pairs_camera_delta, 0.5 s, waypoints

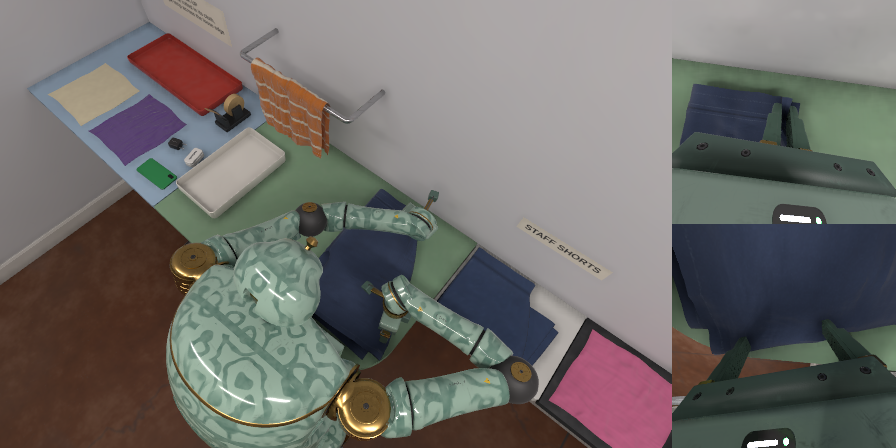R 150 273 1125, 0 51 86, 37 -80 48, 100. L 262 -19 1270, 20 -9 97, 73 67 -9, 9. Base. Camera 1129, -1 -51 -86

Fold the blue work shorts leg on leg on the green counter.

R: position x=+0 y=-2 z=-10 rotation rx=-1.0 ry=+2.8 rz=-0.1 grip=-7 | L: position x=+0 y=+0 z=+0 grip=-9 | base forward=+0 left=+0 turn_left=+0.0
